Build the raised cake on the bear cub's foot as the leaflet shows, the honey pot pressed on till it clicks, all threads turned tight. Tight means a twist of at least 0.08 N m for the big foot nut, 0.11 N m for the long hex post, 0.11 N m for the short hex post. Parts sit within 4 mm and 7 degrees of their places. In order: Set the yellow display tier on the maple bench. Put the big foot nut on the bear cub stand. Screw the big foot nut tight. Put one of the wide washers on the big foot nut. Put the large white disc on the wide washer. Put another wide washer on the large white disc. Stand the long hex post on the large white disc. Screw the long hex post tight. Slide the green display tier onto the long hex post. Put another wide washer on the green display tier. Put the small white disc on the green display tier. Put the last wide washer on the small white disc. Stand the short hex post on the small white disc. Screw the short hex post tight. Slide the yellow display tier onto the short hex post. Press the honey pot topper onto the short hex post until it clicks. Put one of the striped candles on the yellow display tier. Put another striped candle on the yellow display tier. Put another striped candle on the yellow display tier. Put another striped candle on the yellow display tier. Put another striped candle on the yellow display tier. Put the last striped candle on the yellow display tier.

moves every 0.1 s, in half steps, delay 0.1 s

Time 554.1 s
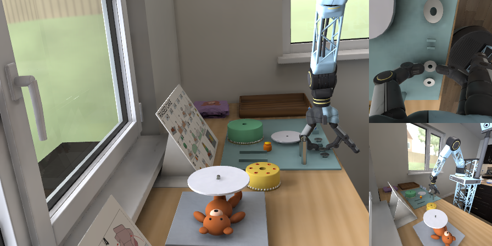C518 R618648596505600499598495483024t500475657i530607671m500522659r470612667e615478539

R500492500t500503500r500496503
R500482500m500496499
R499468498i500503498r500498501
R496452495500498500500t500503499m500496499r500501499
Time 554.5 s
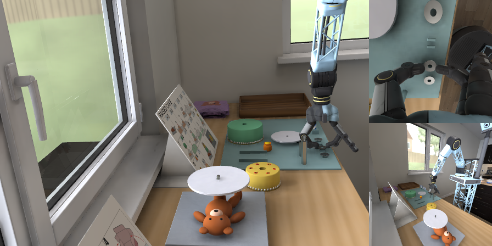C518 R618645596505600499598495483023t500475658i530609670m500521659r470608670e617476537

R484430487500492500500
R471412475500486500500m500495499r500499501e547448433
R454412458500478500500e548452419
R440424446500470500500e546460420
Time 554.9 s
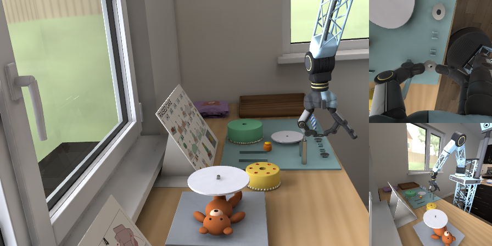C518 R612628591504600500600496492023t500475658i530611668m500521660r470609670e626465525

R429440438500466500500m500495498r500502499
R423454435500462500500
R419470430500462500500
R417484429500460500500
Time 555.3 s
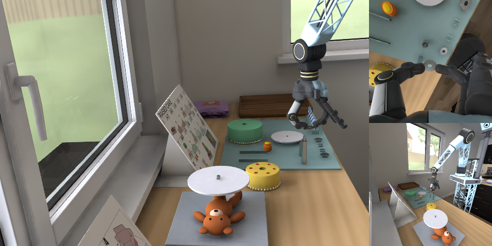C518 R597618578504600501598496518022t500475658i530611668m500521660r470608670e633461513

R416490427498460501500
R416490427499460503500
R416488427499460503500e501510465
R416488427499460503500e500514466
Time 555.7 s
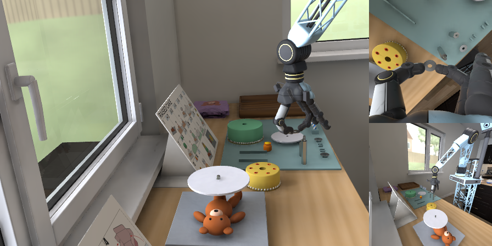C518 R580616562503600502589496545022t500475658i530611668m500521660r470608670e634463505

R417488429499460503500
R419488430499460503500
R419488429499460503500
R419488429498460501500
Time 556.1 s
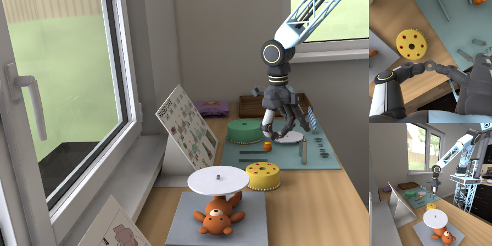C518 R563613547502600502572497569022t500475658i530611668m500521660r470608670e633466499

R417490429498460501500
R418490431499462503500
R417488429499460503500
R419488429499460503500e480530488
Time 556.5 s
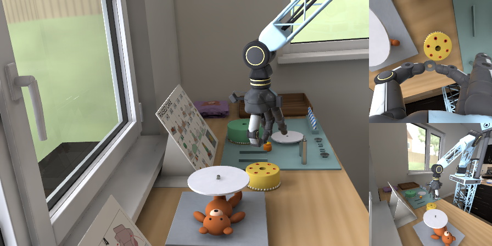C518 R545611533501600502549497587022t500475658i530611668m500521660r470608670e630472497

R419488429496460501500e477534490
R417488429496460501500
R418488431499460503500
R418490431499462503500
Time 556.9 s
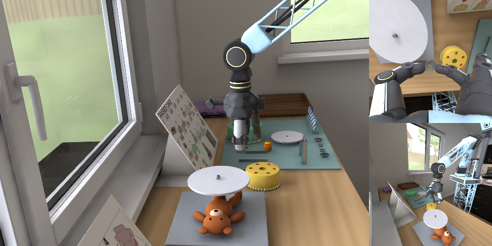C518 R528609518501600501522498597022t500475658i530611668m500521660r470608670e624480494

R419490429496462501500
R423496433496462501500
R443514453498472501500
R468528474499484503500
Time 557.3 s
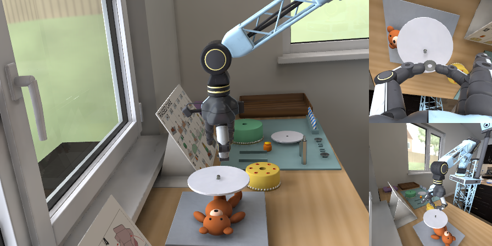C518 R513609505501600501497499600022t500475658i530611668m500521660r470608670e617490495

R489524489
R497508499
hold
hold
